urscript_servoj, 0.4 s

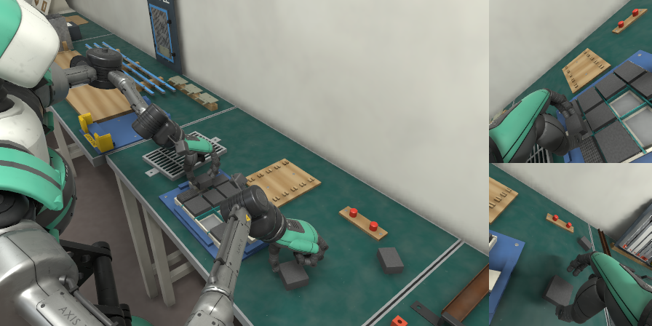R joints 82 66 -86 122 42 -68 71, 507 -218 54, 2 0 -100, 99 -10 2, 63, tips 15 8 124, 24 86 125, 6 86 125, -10 40 66, -21 40 60. L joints 85 50 -90 135 38 -94 98, 423 110 69, 1 0 -100, -97 -23 -1, 34, tips 15 -22 124, 24 -71 125, 7 -71 125, -10 -42 56, -22 -42 51. Torso joints 214. Base. Camera 215 -658 670, 32 75 -58, 92 -40 -2
servoj([1.4344, 1.1580, -1.5034, 2.1372, 0.7319, -1.1938, 1.2478]) # right
rq_move(88) # right
set_thumb([0.015, 0.008, 0.124]) # right
set_index([0.024, 0.086, 0.125]) # right
set_middle([0.006, 0.086, 0.125]) # right
set_ring([-0.010, 0.040, 0.066]) # right
set_little([-0.021, 0.040, 0.060]) # right
servoj([1.4889, 0.8664, -1.5769, 2.3574, 0.6718, -1.6475, 1.7144]) # left
rq_move(166) # left
set_thumb([0.015, -0.022, 0.124]) # left
set_index([0.024, -0.071, 0.125]) # left
set_middle([0.007, -0.071, 0.125]) # left
set_ring([-0.010, -0.042, 0.056]) # left
set_little([-0.022, -0.042, 0.051]) # left
set_torso([0.214])
set_base([0.000, 0.000, 0.0000])

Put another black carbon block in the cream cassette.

servoj([1.4167, 1.1583, -1.5087, 2.1269, 0.7179, -1.1703, 1.2548]) # right
set_thumb([0.015, 0.007, 0.124]) # right
set_middle([0.006, 0.085, 0.125]) # right
set_little([-0.022, 0.040, 0.059]) # right
servoj([1.4757, 0.8832, -1.5830, 2.3693, 0.6432, -1.6259, 1.7275]) # left
rq_move(205) # left
set_thumb([0.016, -0.033, 0.122]) # left
set_index([0.023, -0.064, 0.124]) # left
set_middle([0.006, -0.066, 0.123]) # left
set_ring([-0.011, -0.043, 0.056]) # left
set_little([-0.021, -0.042, 0.051]) # left
set_base([0.000, 0.000, 0.0001])
